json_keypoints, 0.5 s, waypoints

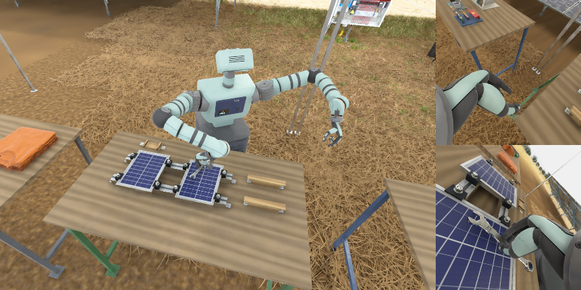R 413 -262 100, 1 -1 -100, -79 -62 0, 8, tips 13 29 104, 18 50 105, 4 50 104. L 520 398 191, 13 -72 -68, -67 -57 47, 15, tips 13 -20 104, 13 -59 105, 5 -37 62. Base. Camera 1122 -432 966, -67 24 -70, 31 95 3
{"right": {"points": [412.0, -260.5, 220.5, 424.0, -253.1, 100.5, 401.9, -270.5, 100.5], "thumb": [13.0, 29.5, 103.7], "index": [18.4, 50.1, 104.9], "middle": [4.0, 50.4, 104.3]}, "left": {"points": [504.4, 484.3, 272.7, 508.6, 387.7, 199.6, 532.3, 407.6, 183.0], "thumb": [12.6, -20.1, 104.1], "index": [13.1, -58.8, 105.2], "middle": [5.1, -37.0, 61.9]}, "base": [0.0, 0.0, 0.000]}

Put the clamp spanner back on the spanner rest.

{"right": {"points": [358.8, -282.4, 220.5, 369.2, -282.5, 100.5, 349.2, -283.5, 100.5], "thumb": [15.2, 47.4, 96.7], "index": [17.1, 37.1, 99.8], "middle": [4.2, 45.3, 102.4]}, "left": {"points": [504.5, 484.2, 272.8, 508.6, 387.6, 199.6, 532.3, 407.6, 183.0], "thumb": [12.8, -20.1, 104.1], "index": [13.0, -58.9, 105.2], "middle": [4.7, -37.1, 61.5]}, "base": [0.0, -0.1, 0.000]}
